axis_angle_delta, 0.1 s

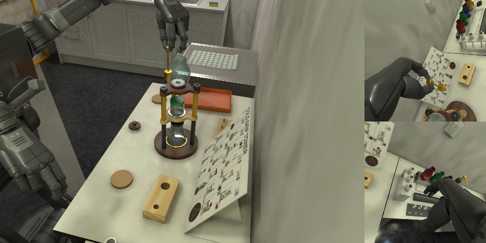R 399 -269 342, 0 0 -100, 94 -34 0, 69, tips 16 5 124, 21 90 125, 4 89 125, -10 40 66, -21 39 60. L 547 159 508, 3 0 -100, -77 64 -2, 23, tips 22 -38 125, 23 -64 125, 4 -87 126, -10 -40 66, -22 -39 60. Base. Camera 754 -564 803, -17 78 -61, 97 24 4

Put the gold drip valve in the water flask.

right position: 0.0 0.0 0.0; gripper: 6.9; thumb: 0.0 0.0 0.0; middle: 0.0 -0.1 0.1; ring: 0.0 0.0 0.0; little: 0.0 0.0 0.0
left position: -0.1 4.3 3.1; rotation: -0.63 0.41 -0.66 1.5; gripper: 0.7; thumb: 0.1 -0.9 -0.3; index: -0.2 0.7 -0.2; middle: 0.0 0.0 0.0; ring: 0.0 0.0 0.0; little: 0.0 0.0 0.0
base: 0.0 0.0 0.0
